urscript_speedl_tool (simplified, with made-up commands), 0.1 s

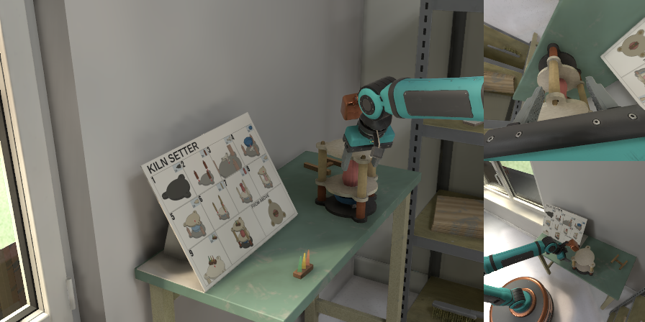R 282 605 1472, -10 89 45, -97 1 -24, 71. Camera 789, -1 37 93, 100 3 0

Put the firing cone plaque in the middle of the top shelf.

speedl(in_tool([0.178, 0.163, 0.007, -0.29, -0.17, -0.53]), a=5)
rq_move(67)
